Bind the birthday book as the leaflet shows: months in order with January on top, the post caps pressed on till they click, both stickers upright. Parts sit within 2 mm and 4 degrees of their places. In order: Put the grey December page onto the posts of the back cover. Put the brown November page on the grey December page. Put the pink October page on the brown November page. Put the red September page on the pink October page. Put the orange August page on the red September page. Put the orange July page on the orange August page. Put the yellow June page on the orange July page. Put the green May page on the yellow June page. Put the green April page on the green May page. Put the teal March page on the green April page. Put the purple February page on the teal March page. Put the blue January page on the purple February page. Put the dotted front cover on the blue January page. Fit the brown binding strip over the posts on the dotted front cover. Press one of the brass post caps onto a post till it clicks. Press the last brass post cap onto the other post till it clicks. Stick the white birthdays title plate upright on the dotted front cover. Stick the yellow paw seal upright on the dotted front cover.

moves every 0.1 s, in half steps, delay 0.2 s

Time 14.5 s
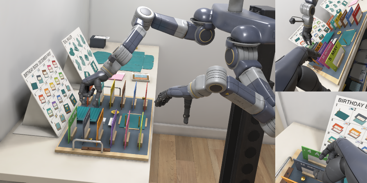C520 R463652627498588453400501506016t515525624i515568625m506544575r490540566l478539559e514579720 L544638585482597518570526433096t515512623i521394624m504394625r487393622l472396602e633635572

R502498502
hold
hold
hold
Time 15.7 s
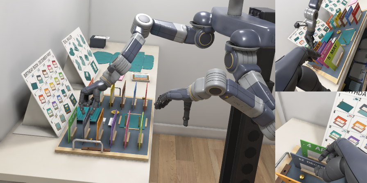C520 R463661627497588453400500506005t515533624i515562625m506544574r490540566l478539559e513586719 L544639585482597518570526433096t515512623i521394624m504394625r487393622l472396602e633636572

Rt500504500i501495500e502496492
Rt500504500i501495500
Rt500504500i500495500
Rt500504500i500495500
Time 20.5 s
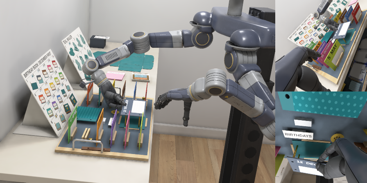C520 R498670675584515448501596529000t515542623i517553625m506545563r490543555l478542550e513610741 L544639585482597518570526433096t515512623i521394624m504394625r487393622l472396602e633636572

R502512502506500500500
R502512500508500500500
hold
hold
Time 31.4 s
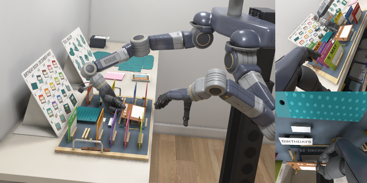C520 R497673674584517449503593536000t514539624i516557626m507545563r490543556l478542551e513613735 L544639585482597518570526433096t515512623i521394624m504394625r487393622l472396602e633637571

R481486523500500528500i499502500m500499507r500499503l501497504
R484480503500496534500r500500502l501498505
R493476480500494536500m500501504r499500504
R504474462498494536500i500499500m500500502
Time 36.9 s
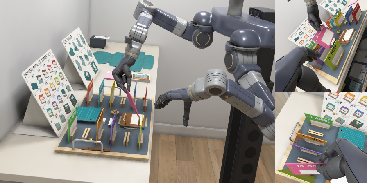C520 R499636642540578452414550511000t513540623i517551625m506544565r490541558l478541553e516572741 L544639585482597518570526433096t515512623i521394624m504394625r487393622l472396602e633636572

R495506550502506464500e496532528
R495514550504506464500m500501499r500501499l500501499
R497522550504508464500
R499528548504508464500
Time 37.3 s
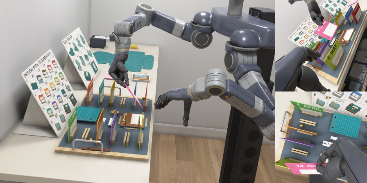C520 R498637652556567451430569515000t514540623i517551625m506544563r490541557l478541552e515577747 L544639585482597518570526433096t515512623i521394624m504394625r487393622l472396602e633637572

R499534546504506464500t506524489r500502499
R499538544506506464500
R501544544506508464500e496540502
R502548542506508464500e496544498
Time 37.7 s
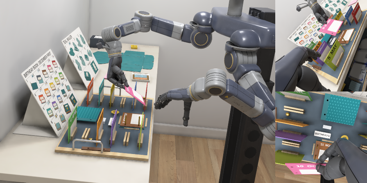C520 R498643661570551450452585521000t514540623i517551625m506545562r490543556l478542551e514586751 L544639585482597518570526433096t515512623i521394624m504394625r487393622l472396602e633637571

R502550540504506464500e496546494
R502552536504506464500
R500554532506506464500
R500556526504506466500
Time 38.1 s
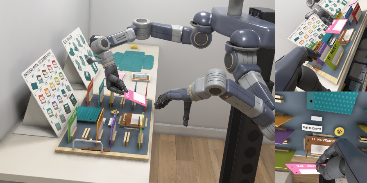C520 R498654671579530447482595527000t514540623i517551625m506545562r490543556l478542551e514598750 L544639585482597518570526433096t515512623i521394624m504394625r487393622l472396602e633636572

R503550518504506472500
R503538512503504480500
R502520506501502490500t507524489
R502506502500500498500
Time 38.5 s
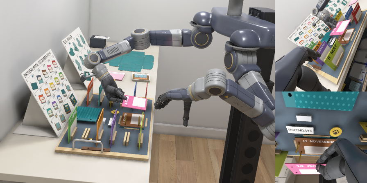C520 R498664675582515444503595530000t514540623i517551625m506545562r490543556l478542551e514607746 L544639585482597518570526433096t515512623i521394624m504394625r487393622l472396602e633636571

hold
hold
hold
R498514500512500497500
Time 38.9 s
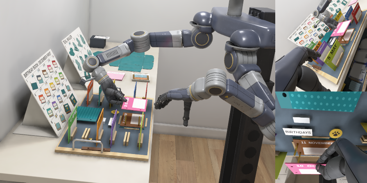C520 R499665675582513444506595530000t514539624i517551625m506545562r490543556l478542551e514610744 L544639585482597518570526433096t515512623i521394624m504394625r487393622l472396602e633636572

R496526500522498493500
R498522498516498495500
R502514500
R504512502502500500500
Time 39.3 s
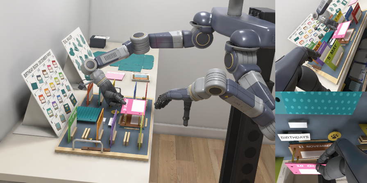C520 R498669675583516446508591540000t514539624i517551625m506545562r490543556l478542551e513611738 L544639585482597518570526433096t515512623i521394624m504394625r487393622l472396602e633636571

R502510504504500500500
R502510502506500500500
R502512500508500500500t508524489
hold
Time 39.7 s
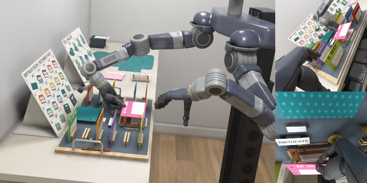C520 R498672675583518447508590543000t514539624i517551625m506545562r490543556l478542551e513612734 L544639585482597518570526433096t515512623i521394624m504394625r487393622l472396602e633636572

hold
hold
Rt508526488i505474486
Ri506473485
Rt508527487
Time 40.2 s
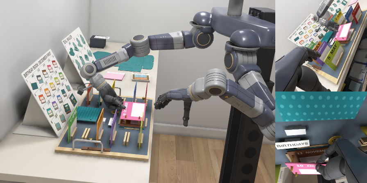C520 R498673675583519447508589546000t515539624i517551625m506545562r490543556l478542551e513612733 L544639585482597518570526433096t515512623i521394624m504394625r487393622l472396602e633636571

Rt508525488i506474486e502516496
R502500502502500498500t504513496i503487495
R502502502504500498500t500499500i500501500
R502500502504500500500t500498500i499502500
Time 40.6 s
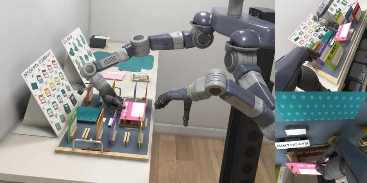C520 R498673674583519447508589545000t515539624i517550625m506545562r490543556l478542551e514614733 L544639585482597518570526433096t515512623i521394624m504394625r487393622l472396602e633636572

Rt500497500i498502500
R498498496t500497500i499503500
R495498486500500504500t501491500i498511500m500499503r500498502l500499502
R490496495501500512500i498512499m500499504r500499504
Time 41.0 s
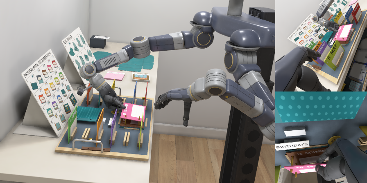C520 R498674674583520448509587548000t514536624i517554626m506545562r490543556l478542551e514614731 L544639585482597518570526433096t515512623i521394624m504394625r487393622l472396602e633636572

R485492521501500520500t500495500i498508499m500497506r500498507l501498506
R482486529500500526500m500500507l501499503
R485482517500496530500m500501505r500500504
R496472504500490532500i500499500m500500503r500500502l501499503
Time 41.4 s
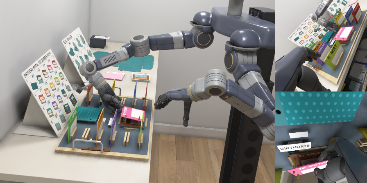C520 R494673675580529448499588548010t515529624i515565625m506542568r490541561l478540555e513610738 L544639585482597518570526433096t515512623i521394624m504394625r487393622l472396602e633636572

R512460497500488532500m500500502r500500502
R526454498498488532500m500500502e503446550
R532454502496486532500r500500502l500500502
R535454510496486532500m500501502r500499501
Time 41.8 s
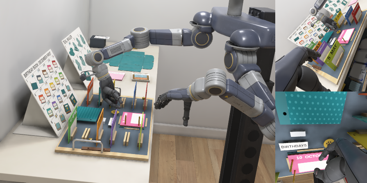C520 R494667676574548454474584547010t514529624i515565625m507543572r490541564l479539558e513600748 L544639585482597518570526433096t515512623i521394624m504394625r487393622l472396602e633637571

R539456516496488532500
R541464526496490532500
R542470535496490532500
R541476544494490534500
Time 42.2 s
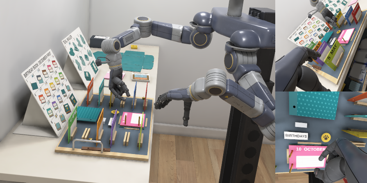C520 R500659678566563458453577542010t514529624i515565625m507544574r490540566l479539560e516592757 L544639585482597518570526433096t515512623i521394624m504394625r487393622l472396602e633637571

R541482554494490534500e548464577
R538488562492490532500e557470579
R540492570492490532500e569488584
R538496574492490532500e583508591
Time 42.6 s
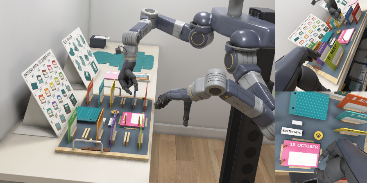C520 R508654687550577460431563535010t514529624i515564625m507544574r490540566l479539560e524584773 L544639585482597518570526433096t515512623i521394624m504394625r487393622l472396602e633636571

R536500578492490532500e599506588
R536502578490488531500
R536502574490488529500
R534504570492488530500
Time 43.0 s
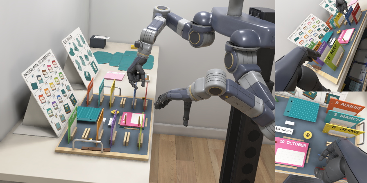C520 R516654705531585458413544524010t514529624i515564625m507544574r490540566l479539560e550584797 L544639586482597518570526433096t515512623i521394624m504394625r487393622l472396602e633637571

R530504564492488532500e654516543
R525508552492486532500
R520512539492486530500e628514507
R513510523495490522500e582504499
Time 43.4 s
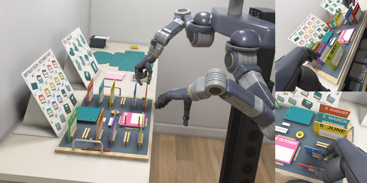C520 R522655718517587455405526514010t514529624i515564625m507544574r490540566l479539560e575587806 L544639586482597518570526433096t515512623i521394624m504394625r487393622l472396602e633636571

R508504508e532498498
R502502502500498502500
hold
hold
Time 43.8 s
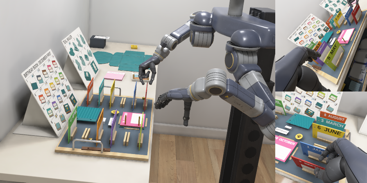C520 R525656724506588452401511506010t514529624i515564625m507544574r490540566l479539560e594588807 L544639586482597518570526433096t515512623i521394624m504394625r487393622l472396602e633636571

hold
hold
hold
R502500498
hold
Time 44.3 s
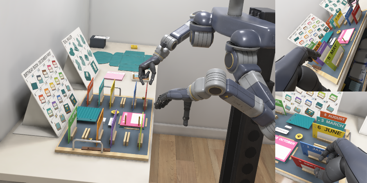C520 R524657724507588452401511506010t514529624i515564625m507544574r490540566l479539560e594588807 L544639586482597518570526433096t515512623i521394624m504394625r487393622l472396602e633636571

hold
R504500502i500501500
R506510502t500504500i500497500e500506498
R508520500e498512500
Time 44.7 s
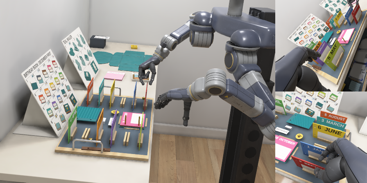C520 R524657723507588452401511506010t514529624i515564625m507544574r490540566l479539560e593589807 L544639586482597518570526433096t515512623i521394624m504394625r487393622l472396602e633636571

R506520498i500496500e496512502
R502514500t500503500i500496500e494506502
R502508502t500503500i500496500e496504500
R502504502i500496500e500502500
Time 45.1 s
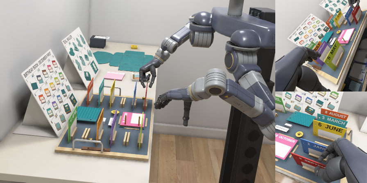C520 R525661723507588452401511506005t515533624i515561625m507544574r490540566l479539560e593591807 L544639586482597518570526433096t515512623i521394624m504394625r487393622l472396602e633636571

Rt500503500i500496500e498502498
R502500500t500503500i500496500
Rt500503500i500496500
Rt500503500i500495500
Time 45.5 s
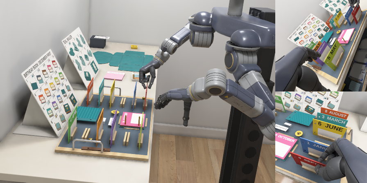C520 R525661724507588452401511506000t515536624i516557625m507544574r490540566l479539560e593591807 L544639586482597518570526433096t515512623i521394624m504394625r487393622l472396602e633637571

Rt500503501
R502496502t501503499i501495498
R502476502t502513495i503486494m500500498r500500498l500500498
R500458500500502498500t503523489i504478488m500500497r500500497
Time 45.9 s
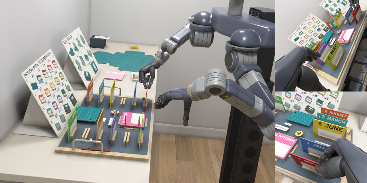C520 R525661723507588452401511506000t515538625i516553626m507544574r490540566l479539560e593591807 L544639586482597518570526433096t515512623i521394624m504394625r487393622l472396602e633636571

R494464492501502486500t503526488i505476487m500500497l501500497
R487478481502504472500i504476487m500500497r500500497l501501497e416440489
R480490471502504464500m500500497r500500497e397472488
R476496463502504462500i505476488m500500497l500500498e387494481
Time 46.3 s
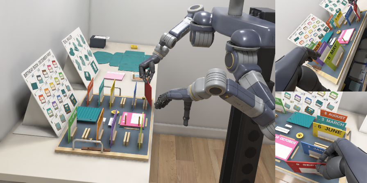C520 R525655723513587453402518507000t514540623i517552625m507544571r490540563l479539557e589581806 L545639586482597518570526433096t515512623i521394624m504394625r487393622l472396602e633636571

R473500454502504462500m500500497r500500497l500500498e383522479
R473502448502506464500e386530469
R475504444504506464500t505523489m500500497r500501497l500501498
R475504444504506464500
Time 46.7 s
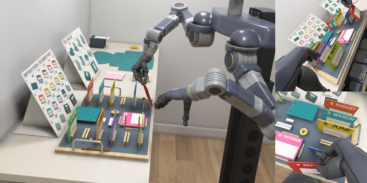C520 R519654713535581453411545511000t514541623i517552625m507544568r491540559l479540554e564579803 L544639586482597518570525433096t515512623i521394624m504394625r487393622l472396602e633636571

R473502440504506462500m500500497l500501498
R475502440504506462500i505475487r499501499
R475502442504508464500
R475502446504508464500t506523490m500501499r499501499l500501499
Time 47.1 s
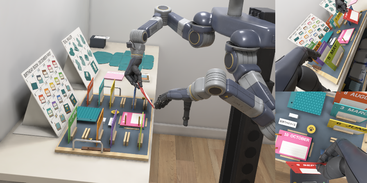C520 R514654700555570454429568517000t514541623i517552625m507544564r491541557l479541552e541583791 L544639586482597518570526433096t515512623i521394624m504394625r487393622l472396602e633637571

R475502448504508464500e440518430
R475504452504508464500
R474506456504510464500
R474508460504510464500
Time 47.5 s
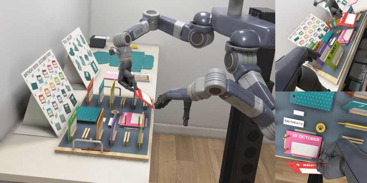C520 R509654688570553452452584524000t514541623i517552625m507545563r490542556l478542551e526588776 L544639586482597518570526433096t515512623i521394624m504394625r487393622l472396602e633637571

R474514466502508464500
R474520470502508464500
R475530475502508464500
R479538479502508466500
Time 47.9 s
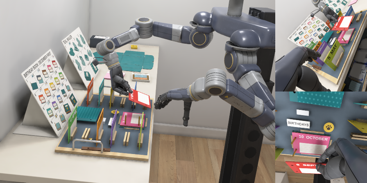C520 R503656679579533448479594528000t514541623i517552625m507545563r490542556l478542551e517596761 L544639585482597518570526433096t515512623i521394624m504394625r487393622l472396602e633637571

R489540487502506472500
R494536496501506480500
R498522502
hold
